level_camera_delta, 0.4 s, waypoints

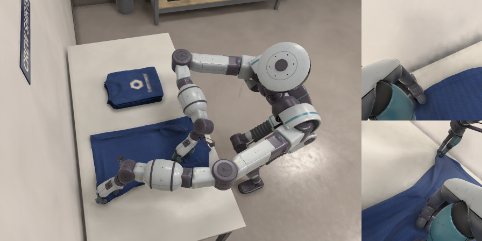R 105 1486 777, 0 100 1, -88 0 -48, 22, tips 22 38 152, 29 78 154, 6 81 154. L -284 1487 551, -1 100 0, 87 1 49, 38, tips 21 -28 153, 30 -87 155, 5 -87 154. Base. Camera 1509, 5 82 57, 100 -6 0

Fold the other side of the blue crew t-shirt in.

R500501500500500500501t500500500i500502501m500500500 L502501502500500500476t501482496i500513496m500506498 B500500500
